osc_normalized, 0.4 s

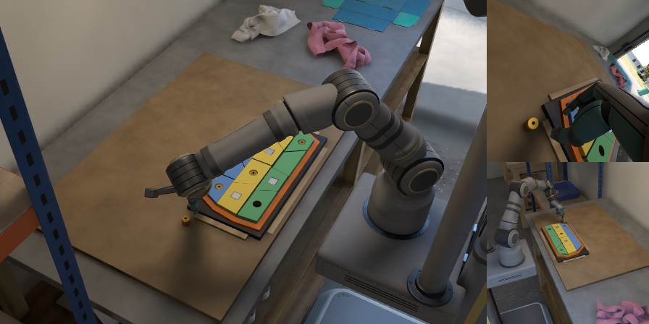R 436 244 913, -1 -1 -100, 39 -92 0, 16, tips 13 19 105, 13 59 106, 6 37 62. Base. Camera -34 904 1798, 35 -64 -69, -87 -49 1

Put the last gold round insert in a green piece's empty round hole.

[0.055, 0.081, -0.017, -0.002, -0.005, 0.111, 0.60, 0.000, 0.000, 0.000, 0.000, 0.000, 0.000, 0.000, 0.000, 0.000, 0.000, 0.000, 0.000]
